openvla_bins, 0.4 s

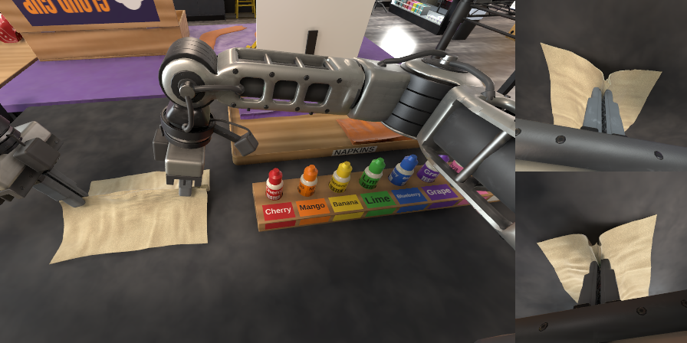R -129 29 396, -26 67 69, 13 74 -67, 2. L -313 45 380, 26 62 74, -12 -74 67, 2. Base. Head -8 48. Camera 366, 0 -67 -74

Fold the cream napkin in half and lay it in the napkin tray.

128 107 107 128 128 128 10 129 107 106 130 128 128 0 128 128 128 128 128
